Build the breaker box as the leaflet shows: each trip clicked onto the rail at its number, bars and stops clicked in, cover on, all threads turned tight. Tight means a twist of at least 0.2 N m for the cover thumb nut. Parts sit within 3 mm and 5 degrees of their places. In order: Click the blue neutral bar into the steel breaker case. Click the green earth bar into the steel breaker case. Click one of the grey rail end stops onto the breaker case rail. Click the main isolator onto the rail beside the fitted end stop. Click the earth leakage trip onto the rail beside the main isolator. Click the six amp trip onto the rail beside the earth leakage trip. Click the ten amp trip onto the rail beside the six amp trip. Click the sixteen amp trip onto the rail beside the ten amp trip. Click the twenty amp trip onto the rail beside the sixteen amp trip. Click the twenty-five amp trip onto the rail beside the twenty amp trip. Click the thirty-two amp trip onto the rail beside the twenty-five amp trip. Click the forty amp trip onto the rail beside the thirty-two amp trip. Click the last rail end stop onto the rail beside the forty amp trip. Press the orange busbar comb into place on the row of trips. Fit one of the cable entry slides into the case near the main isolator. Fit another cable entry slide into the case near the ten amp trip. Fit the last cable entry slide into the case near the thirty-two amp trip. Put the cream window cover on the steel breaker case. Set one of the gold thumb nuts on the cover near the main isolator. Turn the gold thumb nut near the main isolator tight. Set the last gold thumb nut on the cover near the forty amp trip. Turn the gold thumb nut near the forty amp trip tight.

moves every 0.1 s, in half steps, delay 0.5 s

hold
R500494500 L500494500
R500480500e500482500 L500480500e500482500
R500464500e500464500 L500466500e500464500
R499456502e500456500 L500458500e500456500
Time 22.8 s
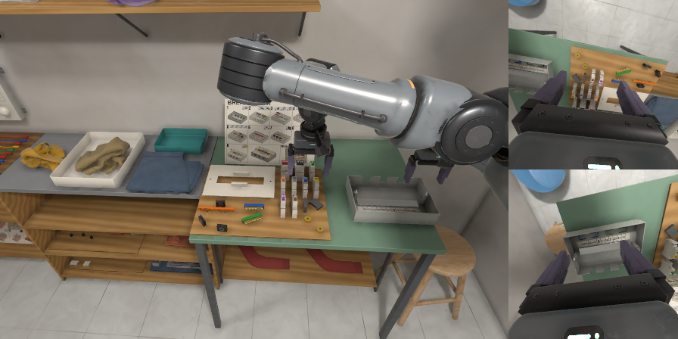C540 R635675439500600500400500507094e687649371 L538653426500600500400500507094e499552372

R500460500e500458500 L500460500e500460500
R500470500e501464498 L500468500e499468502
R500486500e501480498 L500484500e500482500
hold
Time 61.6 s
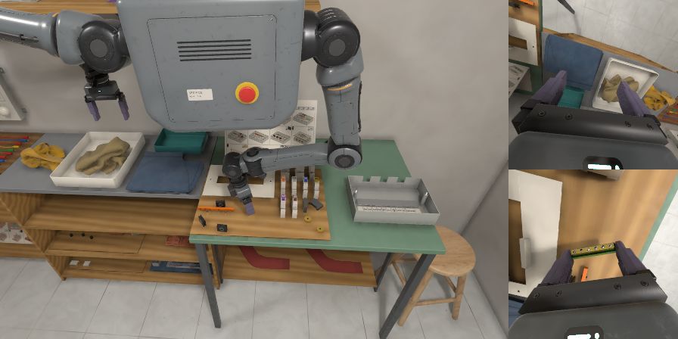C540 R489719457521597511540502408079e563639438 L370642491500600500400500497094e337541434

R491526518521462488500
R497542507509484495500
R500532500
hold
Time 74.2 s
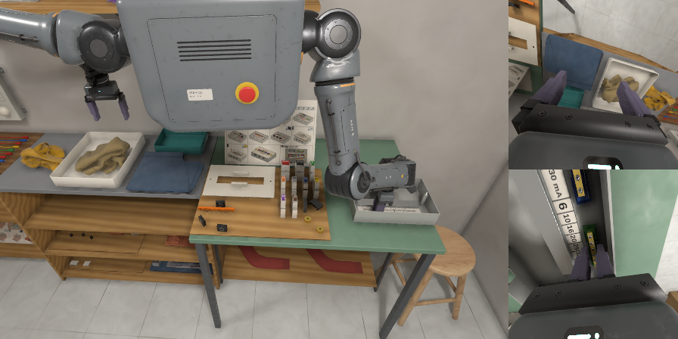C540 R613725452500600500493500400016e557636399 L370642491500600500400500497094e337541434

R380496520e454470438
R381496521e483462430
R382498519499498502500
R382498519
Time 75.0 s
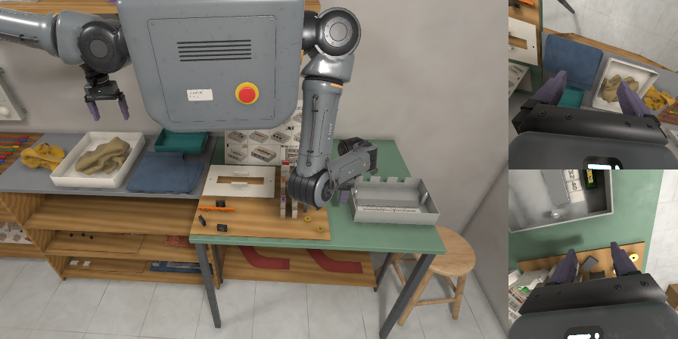C540 R574710458501600500494500400062e534632389 L370642491500600500400500497094e337541434

hold
hold
hold
R499528502
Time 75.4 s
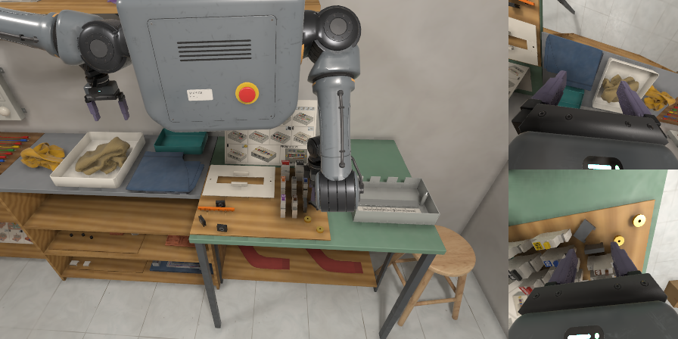C540 R550710461501600500495500400062e548626378 L370642491500600500400500497094e337541434

R497554501500502500500
R499560502500504500500
R497556501e513510519
R498548499e506508516
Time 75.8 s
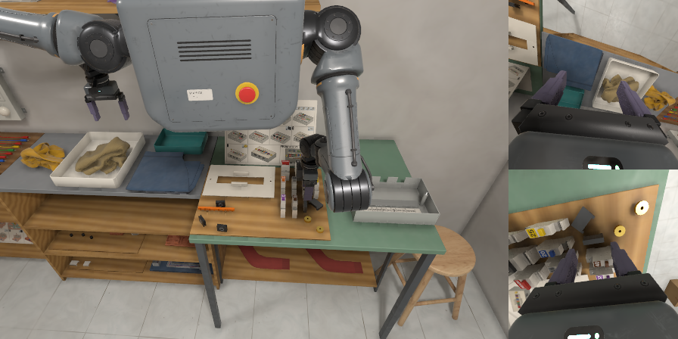C540 R546710462500600500495500400062e551626378 L370642491500600500400500497094e337541434

R500538500e508506515
R502520501e508504511
R500506500e503502504
hold
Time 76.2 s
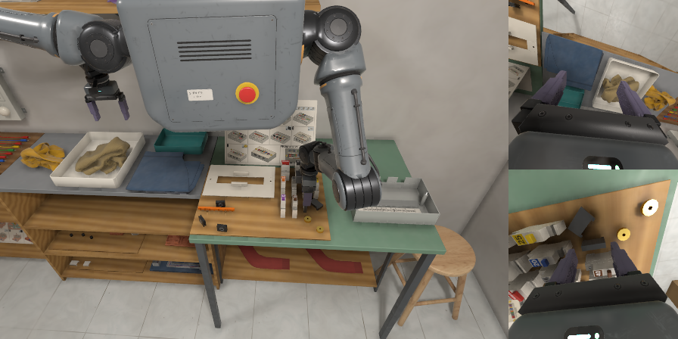C540 R546719462500600500494500400062e558627382 L370642491500600500400500497094e337541434

R500500500500500500460
R500500500500500500460
R500500500499500502460
hold
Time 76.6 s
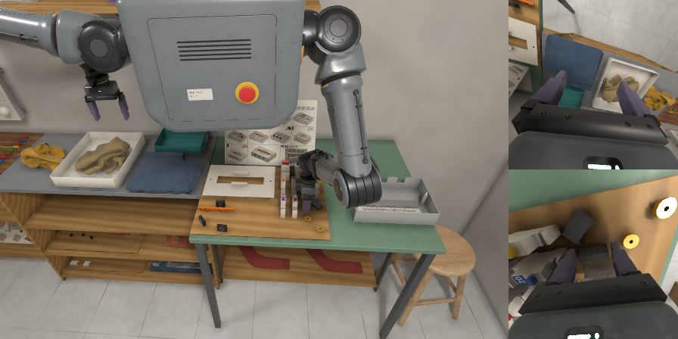C540 R546727462500600500493500400062e559629385 L370642491500600500400500497094e337541434

hold
R500500500501500498460
R500500500501500498490
R500500500500500500490
R500500500500500500490
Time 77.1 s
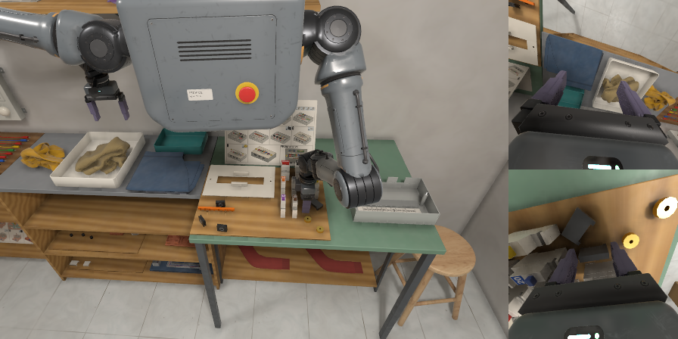C540 R546727462500600500493500400062e559629385 L370642491500600500400500497094e337541434

hold
hold
hold
hold
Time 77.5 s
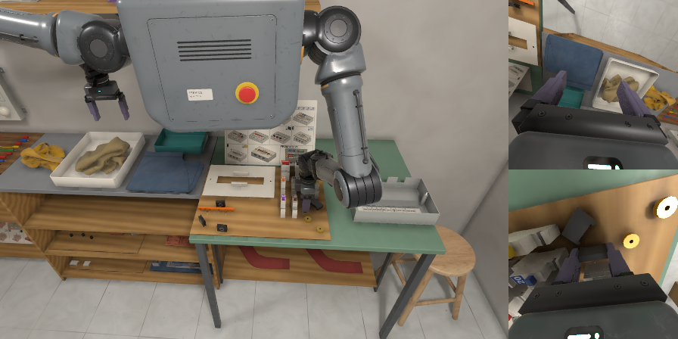C540 R546727462500600500493500400049e559629385 L370642491500600500400500497094e337541434

hold
Re515500505
Re544498514
Re563494526
R500500500e567492532
R498500499499500502500e567492536
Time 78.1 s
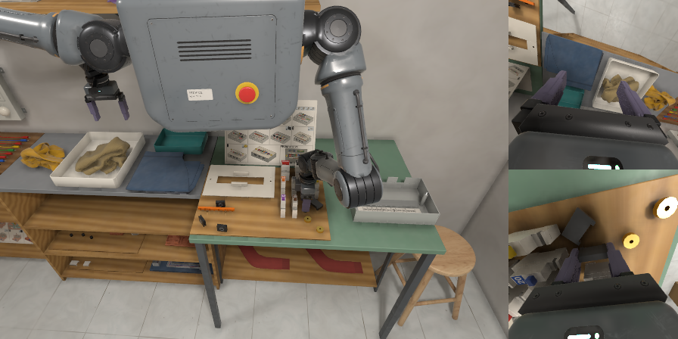C540 R546727462500600500493500400049e560629385 L370642491500600500400500497094e337541434

Re565492540
Re564488546
Re562486552
Re558484554
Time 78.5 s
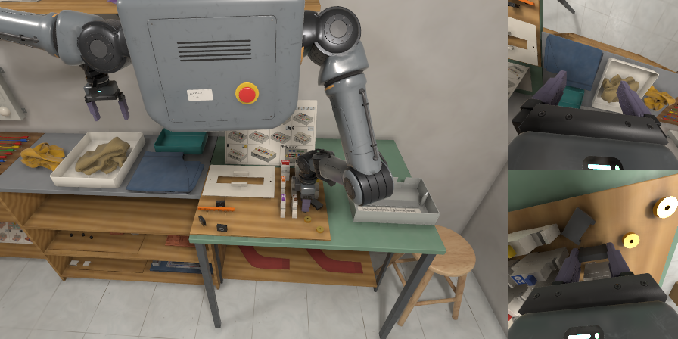C540 R546727462500600500493500400049e568628388 L370642491500600500400500497094e337541434

R500480500e544484534
R500448500e523484502
R503420499
R509400500
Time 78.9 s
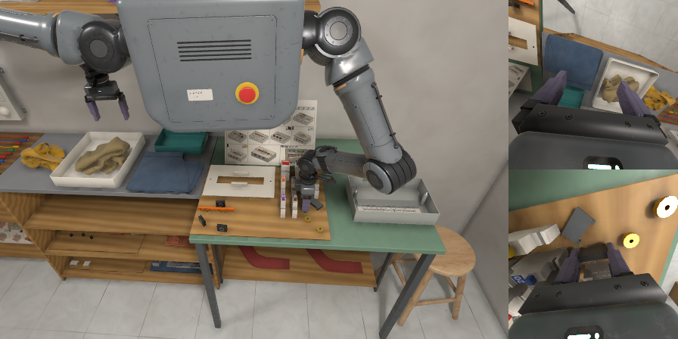C540 R545727462500600500493500400049e583626397 L370642491500600500400500497094e337541434

R542416500
R584454500
R612482502e546454491
R618496503e548450492
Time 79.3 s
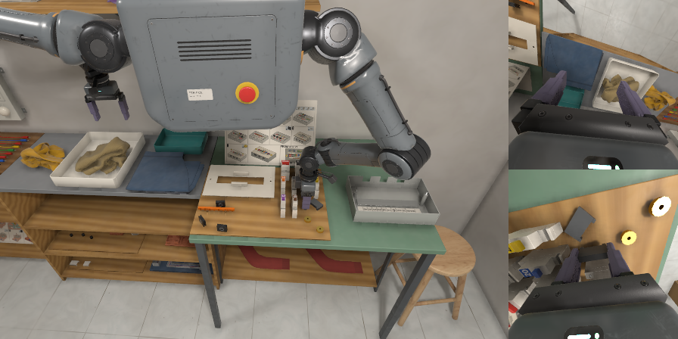C540 R546722462500600500493500400049e592622404 L370642491500600500400500497094e337541434

R616502502e545450493
R617504505e539452497
R619502506e533456500
R618502503
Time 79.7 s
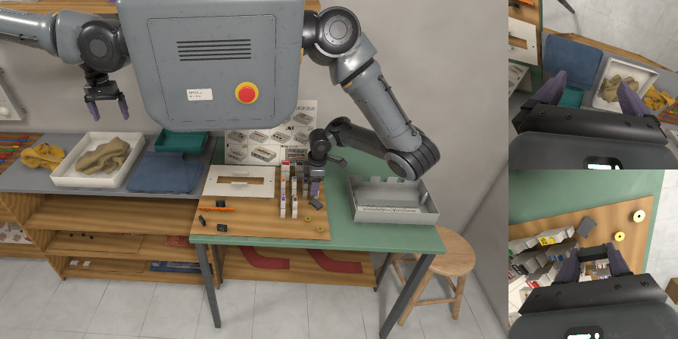C540 R555705462500600500493500400049e596617399 L370642491500600500400500497094e337541434

R618504503
R618504503
R618502503
R618502503
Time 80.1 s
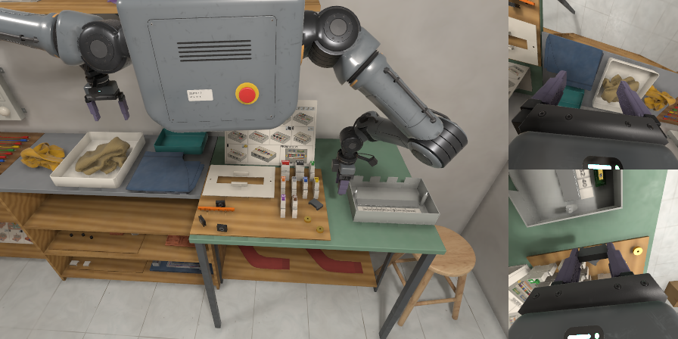C540 R577705463499600500493500400049e605607398 L370642491500600500400500497094e337541434

R616504502
R618502503
R616502502501502498500
R615502504
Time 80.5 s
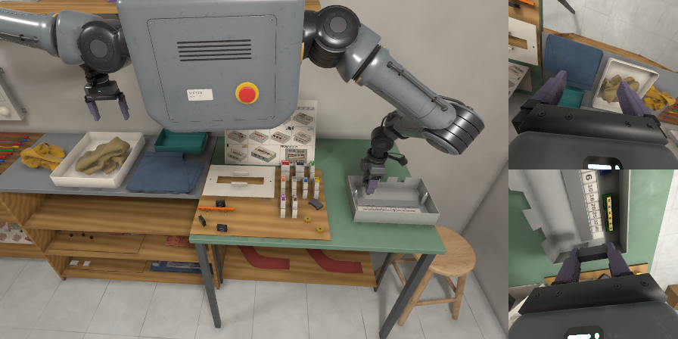C540 R607706464499600500493500400049e611599400 L370642491500600500400500497094e337541434

R598502503
R574500502
R544502501
R518502500
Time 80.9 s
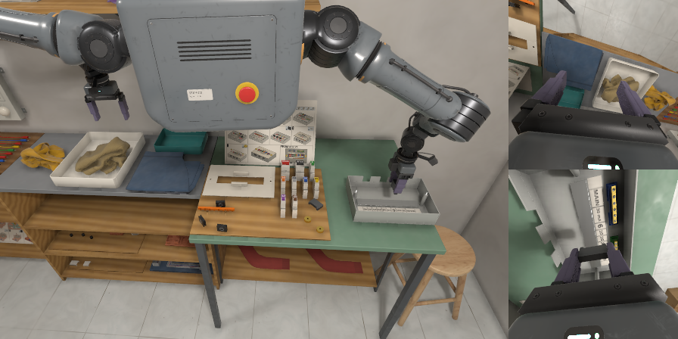C540 R633707465499600500493500400049e616595406 L370642491500600500400500497094e337541434

hold
hold
hold
hold
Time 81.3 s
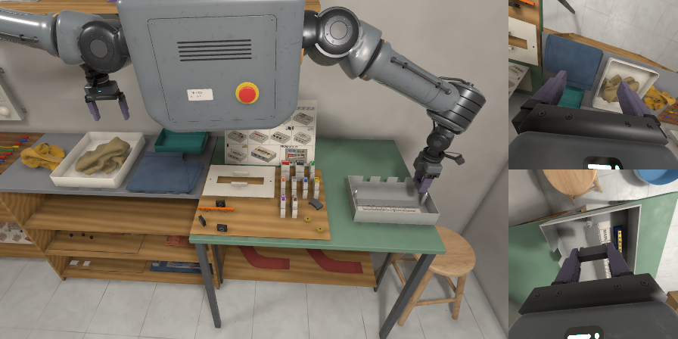C540 R654707465500600500492500400049e618595417 L370642491500600500400500497094e337541434

R499532502
R499566502
R496578503
R499572502499500497500
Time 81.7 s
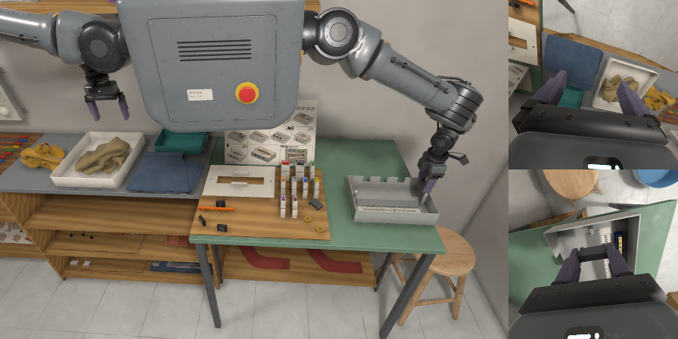C540 R656707465500600500492500400049e619595418 L370642491500600500400500497094e337541434

R499556502
R499540502
R501530498
R503524499
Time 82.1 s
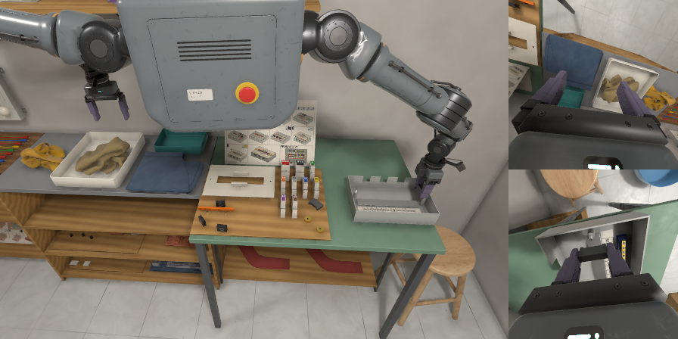C540 R656716466499600500492500400049e616600423 L370642491500600500400500497094e337541434

R499520502
R499522502
hold
hold
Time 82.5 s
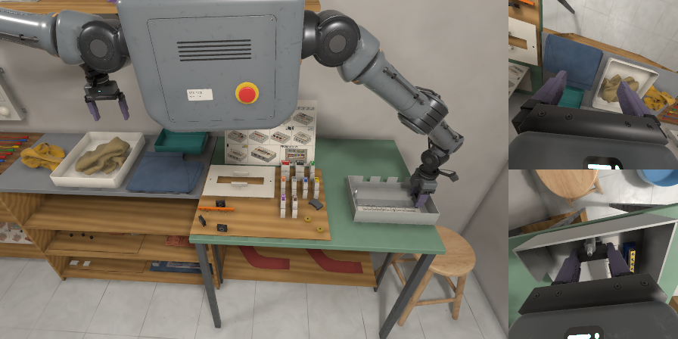C540 R656728466500600500492500400049e611609433 L370642491500600500400500497094e337541434

hold
R497520501
hold
R497520501
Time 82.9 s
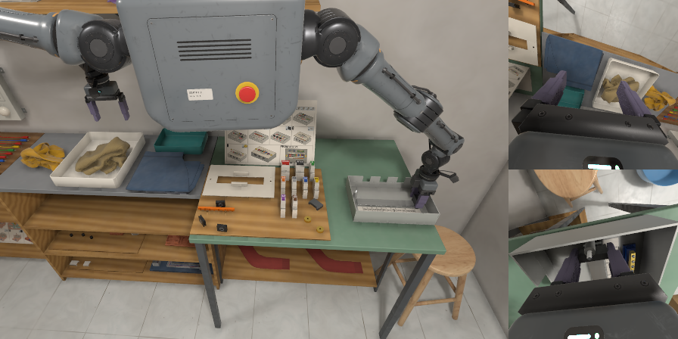C540 R656728466499600499492499400050e609610437 L371643491500600500400500497094e337541434

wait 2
R497508501
R496496503
R496494503
hold
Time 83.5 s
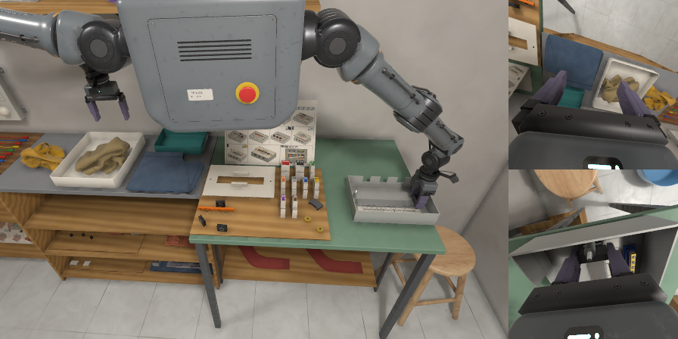C540 R656729466499600499493499400049e609610437 L371642491500600500400500497094e337542434

hold
hold
R499494502
hold
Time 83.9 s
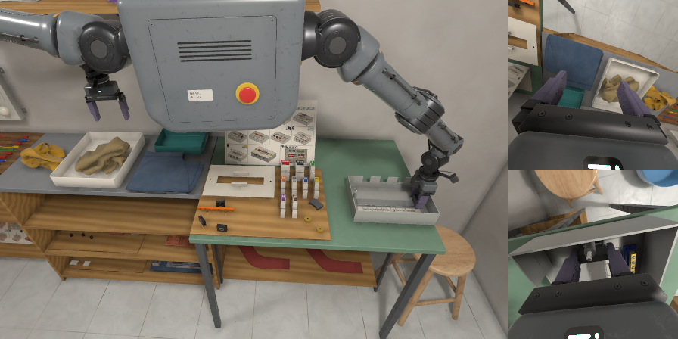C540 R656728465500600499493499400049e610610435 L371642491500600500400500497094e337542434

R499494502
hold
hold
R499494502502500501513
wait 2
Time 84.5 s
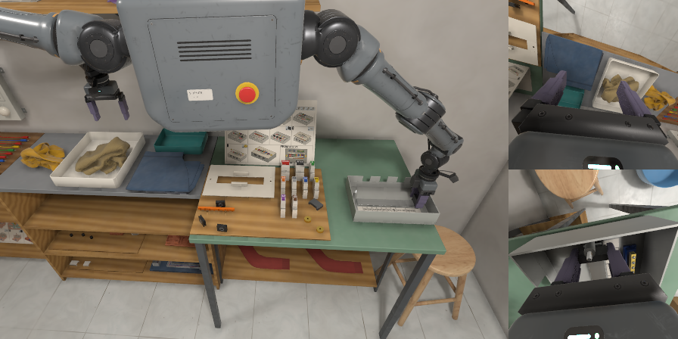C540 R656728466501600499493499400049e610609435 L370642491500600500400500497094e337541434

hold
hold
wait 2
R498500499
hold
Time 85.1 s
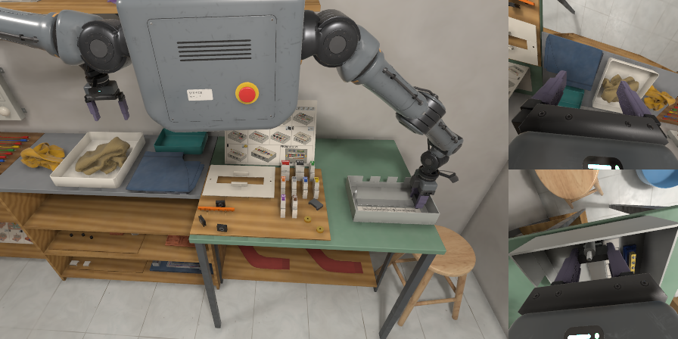C540 R656728465501600499493499400049e610609434 L370642491500600500400500497094e337541434

R500500500
hold
hold
hold
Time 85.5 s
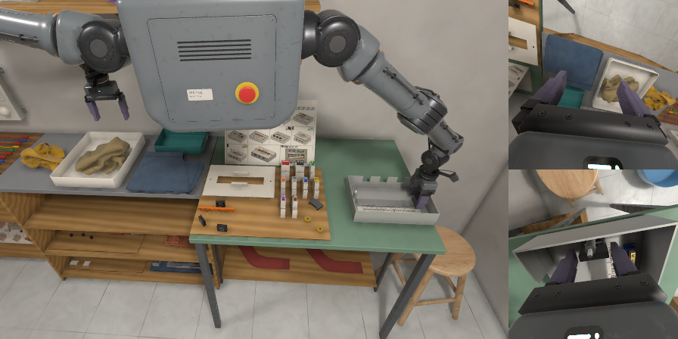C540 R656727466501600500493500400062e610609433 L370642491500600500400500497094e337541434

R500466500
R497430501500498500496e531456431
R479414508498482499500e533442425
R445424523500460500500
R412454536500438500500
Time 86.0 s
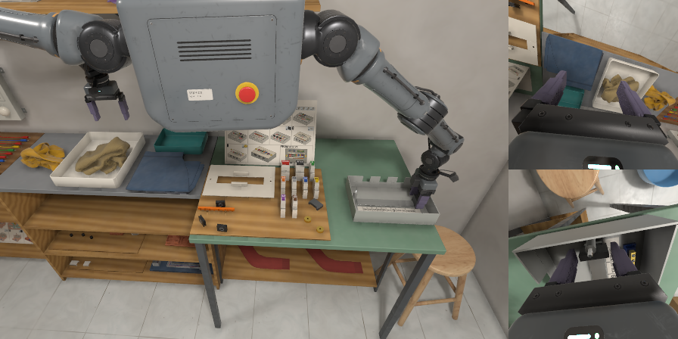C540 R656727466501600500493500400062e610609433 L370642491500600500400500497094e337541434

R392484541499424502500
R382498543499420502500
R385498545501418503500
R388498544499418502500e497510521
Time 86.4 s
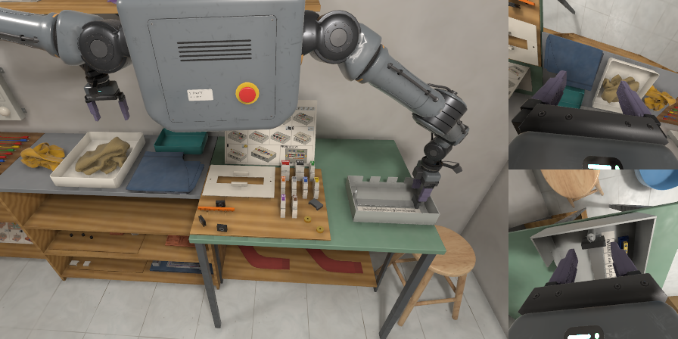C540 R654715466501600500498500400062e616601421 L371642491500600500400500497094e337542434

R386500543499418502500
R382500543499420502500
R386498543500420500500
R388498544500418500500
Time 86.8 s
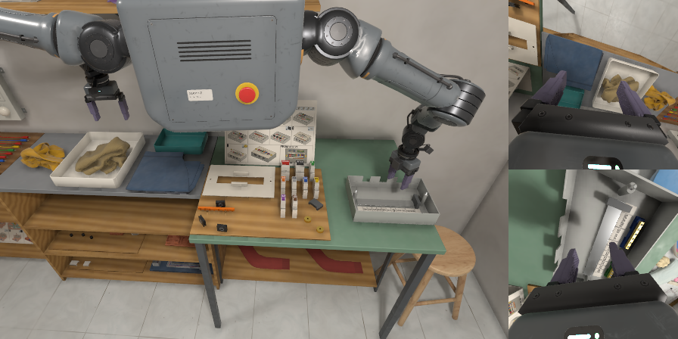C540 R632710475501600500549499413058e619593418 L370642491500600500400500497094e337542434

R386500543499418502500
R386500543499420502500
R386500543500420500500e457554548
R388498544500420500500e451552552
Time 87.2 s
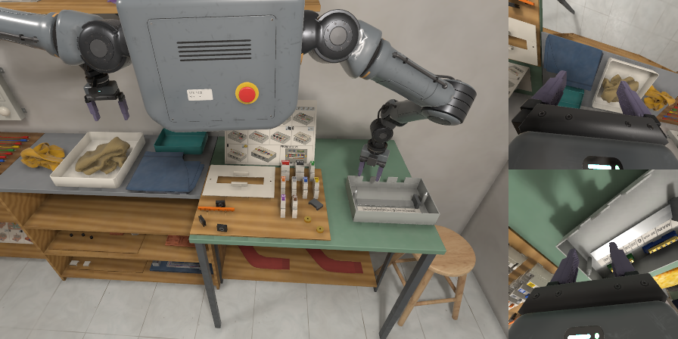C540 R607709484501600500591499458058e618597424 L370642491500600500400500497094e337541434

R386500543500418500500e447548561
R388500544500418500500
R386498543500420500500
R388498544500420500500
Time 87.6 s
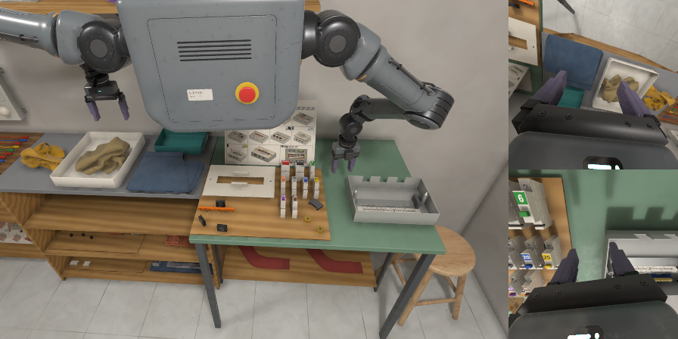C540 R582709494501600500598499519058e612606434 L370642491500600500400500497094e337541434

R392500541500422500500
R409498534500436500500
R435498525498454499500e459500554
R468500511498476499500e481492535
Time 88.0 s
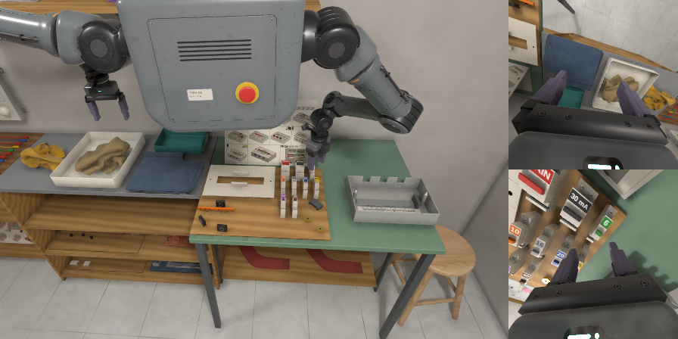C540 R557709503501600501568499573058e601617447 L370642491500600500400500497094e337542434

R491500505500492500500
hold
hold
R500524500499502502500
